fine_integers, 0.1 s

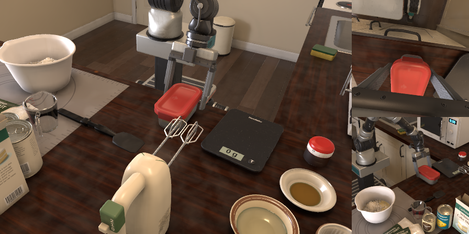R 384 260 40, 32 -1 -95, 1 100 -1, 111. Camera 1101 555 557, -73 -32 -60, -44 90 5
38359,25998,4018,108,28202,-121,11066

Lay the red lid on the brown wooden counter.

40911,26113,5771,-14,30255,-20,11066
